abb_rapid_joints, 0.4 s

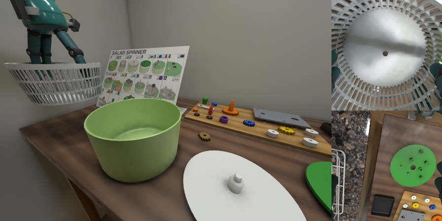R joints 96 125 -60 126 124 -103 -61, 241 -415 302, 0 1 -100, 0 100 1, 126, tips 0 -75 146, 12 74 147, -12 74 147. L joints 82 87 -60 108 -79 93 -49, 427 351 186, 2 1 -100, 0 -100 -1, 123, tips 0 68 147, 12 -72 147, -12 -72 147. Torso joints 477. Base. Head 14 24. Camera 198 23 215, 89 22 -41, 24 -97 0
T_ROB_R: MoveAbsJ [95.8,124.6,-59.7,125.5,123.6,-103.1,-60.7], vmax, fine, tool0;
T_ROB_R: g_MoveTo 126.1;
T_ROB_R: Set_thumb [0.0,-74.9,145.6];
T_ROB_R: Set_index [11.5,73.7,146.7];
T_ROB_R: Set_middle [-11.5,73.7,146.7];
T_ROB_L: MoveAbsJ [81.5,87.3,-59.7,107.7,-79.4,93.5,-49.3], vmax, fine, tool0;
T_ROB_L: g_MoveTo 123.0;
T_ROB_L: Set_thumb [0.0,68.1,147.3];
T_ROB_L: Set_index [11.5,-72.2,146.7];
T_ROB_L: Set_middle [-11.5,-71.8,146.9];
Set_torso [477.2];
Set_base [0.0,0.0,0.0];
Set_head [14.0,24.1];

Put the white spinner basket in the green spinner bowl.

T_ROB_R: MoveAbsJ [95.9,124.7,-59.6,125.5,123.6,-103.1,-60.8], vmax, fine, tool0;
T_ROB_L: MoveAbsJ [88.8,79.5,-57.8,115.2,-75.6,98.4,-32.1], vmax, fine, tool0;
T_ROB_L: g_MoveTo 126.1;
T_ROB_L: Set_thumb [0.0,88.1,138.3];
T_ROB_L: Set_index [11.5,-86.4,140.0];
T_ROB_L: Set_middle [-11.5,-88.0,139.2];
